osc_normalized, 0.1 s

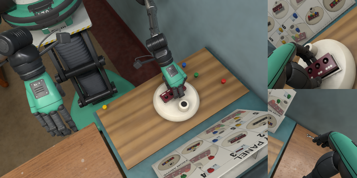R 501 -20 341, 0 0 -100, 100 0 0, 96, tips 15 -12 123, 21 106 124, 4 106 125, -13 107 122, -28 104 102. L 453 341 67, 8 4 -100, -98 -16 -8, 35, tips 16 -21 124, 24 -71 125, 6 -71 125, -10 -43 56, -22 -42 51. Base. Camera 805 133 863, -48 7 -88, 38 92 -13

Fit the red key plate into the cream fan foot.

[0.000, 0.000, 0.000, 0.000, 0.000, 0.000, -1.00, 0.000, 0.000, 0.000, 0.000, 0.000, 0.000, 0.000, 0.000, 0.000, 0.000, 0.000, 0.000, 0.000, 0.000, 0.000, -0.003, -0.004, -0.001, 0.003, 0.015, 0.000, 0.58, 0.000, 0.000, 0.000, 0.000, 0.000, 0.000, 0.000, 0.000, 0.000, 0.000, 0.000, 0.000, 0.000, 0.000, 0.000, 0.000, 0.000, 0.000]
